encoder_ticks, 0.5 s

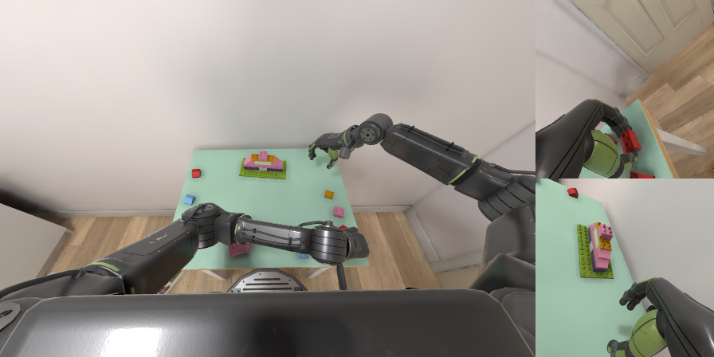R joints 63 53 -73 96 76 -51 -5, 524 -208 842, 0 -2 -100, 71 70 -2, 54, tips 15 12 125, 24 81 125, 6 81 125, -10 40 66, -21 40 59. L joints 43 -8 -91 104 24 -73 19, 216 -226 786, 16 2 -99, -10 100 0, 26, tips 15 -27 124, 23 -69 125, 6 -68 125, -10 -41 57, -21 -40 52. Torso joints 389. Base. Head -1 55. Camera 94 -4 1347, 57 -1 -82, -2 -100 0
2768,2655,1221,3142,2914,1466,1992,54,15,12,125,24,81,125,6,81,125,-10,40,66,-21,40,59,2537,1961,1013,3235,2320,1214,2261,26,15,-27,124,23,-69,125,6,-68,125,-10,-41,57,-21,-40,52,389,0,0,2048,2037,2674

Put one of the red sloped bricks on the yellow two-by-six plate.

2768,2655,1221,3143,2913,1466,1993,55,15,12,125,24,81,125,6,82,125,-10,40,66,-21,40,60,2786,1993,1072,3363,2486,1104,2470,11,17,-52,115,22,-56,121,6,-55,120,-10,-43,56,-21,-41,51,390,0,0,2048,2036,2673
